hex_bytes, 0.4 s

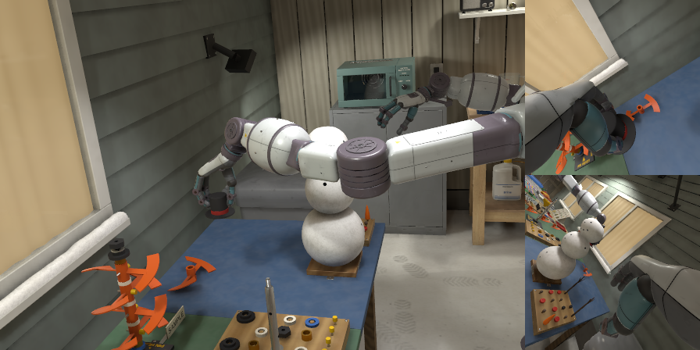R 456 558 2113, -56 83 3, -75 -49 -44, 78, tips 21 9 153, 30 107 154, 6 107 154. L -200 599 1592, 0 100 1, 95 0 -31, 47, tips 22 -23 153, 30 -90 155, 5 -91 154. Base. Camera 914, -3 32 95, 99 10 0

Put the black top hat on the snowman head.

800800800800800800582800800800800800800800800800800800800800800800BB980080080080080080080080080079F69C876
